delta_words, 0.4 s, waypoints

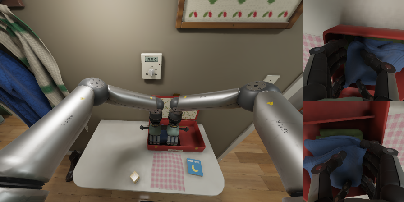R 134 651 368, 0 100 -10, -5 -10 -99, 29, tips 0 -24 145, 23 23 147, 0 23 147, -23 22 146. L 22 652 372, -1 100 -10, 5 10 99, 28, tips 0 24 145, 23 -22 147, 0 -22 147, -23 -22 147. Base. Camera 716, 0 64 77, 100 0 0

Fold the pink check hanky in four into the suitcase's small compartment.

R up 2 close 1t500500500i500499500m500500500r500500500 L up 2 tipaway 0 open 1t500500500i500500500m500500500r500500500 B500500500
